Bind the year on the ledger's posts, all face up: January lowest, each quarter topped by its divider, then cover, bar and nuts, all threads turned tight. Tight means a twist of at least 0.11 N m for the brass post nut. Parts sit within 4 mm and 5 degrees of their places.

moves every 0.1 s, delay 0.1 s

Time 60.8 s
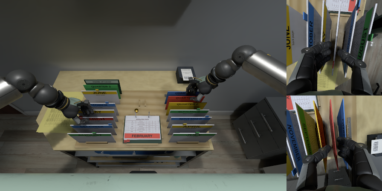C555 R569655356471595511504490599016t500482645i523516646m500516646r477517646e626576286 L430656327529595510502510401017t500518645i523484646m500484646r477484647e364577263 E500555

hold
hold
L501499499
L502499499
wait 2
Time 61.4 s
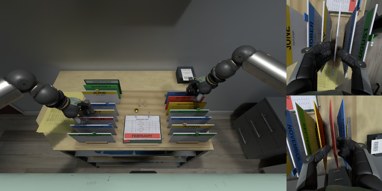C555 R569655357471595511504490599016t500482645i523516646m500516646r477517646e626576286 L431656327529595510502510401017t500518645i523484646m500484646r477484647e364577264 E500555

hold
L500512499t500496500i500503501m500503501r500504500
L500524499t500494500i500504501m500504501r500506500
L500519498i500505500m500505500r500506500
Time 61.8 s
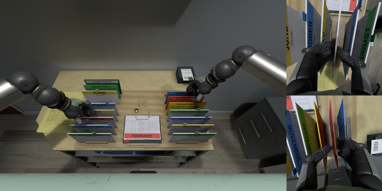C555 R569655357471595511504490599016t500482645i523516646m500516646r477517646e626576286 L431660327529595510502510401014t500517645i523485647m500485647r477486647e364578264 E500555

Lt500494500i500506500m500506500r500506500
L500499499t500494500i500506500m500506500r500506500
Lt500494500i500506500m500506500r500506500
Lt500498499i500501499m500501499r500502499
